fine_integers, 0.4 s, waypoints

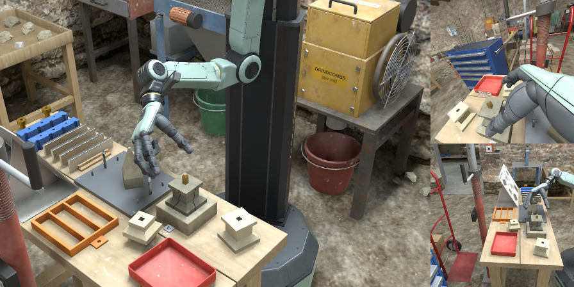R 563 -62 167, 25 69 -68, 94 -35 0, 113, tips 20 -10 148, 31 122 150, 8 122 150, -14 48 80. Camera 1648 457 1023, -78 -28 -56, -34 94 0
56260,-6157,16732,-20704,-14423,-9044,11285,1951,-984,14843,3109,12189,15016,818,12232,14996,-1365,4813,7977

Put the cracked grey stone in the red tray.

57338,-3578,13036,-20709,-14407,-9056,9262,1959,256,14869,3102,11069,15031,817,11117,14992,-1365,4813,7988
